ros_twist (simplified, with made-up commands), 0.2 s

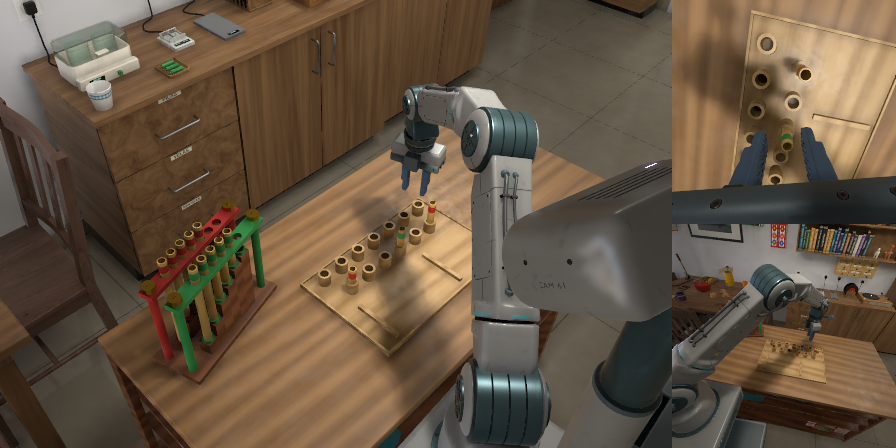R 524 -422 174, 0 0 -100, -97 -25 0, 32. Base. Camera -96 516 1119, 49 -53 -69, -74 -68 0

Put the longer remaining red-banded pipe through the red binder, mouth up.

twist: {linear: {x: -0.056, y: -0.191, z: -0.099}, angular: {x: 0.01, y: 0.01, z: 0.01}}
gripper: {position: 0.032}
cmd_vel: {linear: {x: 0.000, y: 0.000}, angular: {z: 0.00}}
